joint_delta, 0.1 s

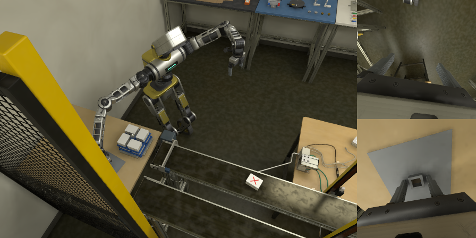R joints 65 95 -91 51 -71 71 30, 218 -736 -17, 0 0 -100, -97 -23 0, 50. L joints 126 50 -105 89 -68 103 -141, 449 279 257, 0 0 -100, 0 100 0, 110. Torso joints 407. Base. Camera 1164 -839 1456, -47 37 -80, 70 71 -8

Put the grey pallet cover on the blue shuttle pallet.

R500500500500500500496500 B500500500
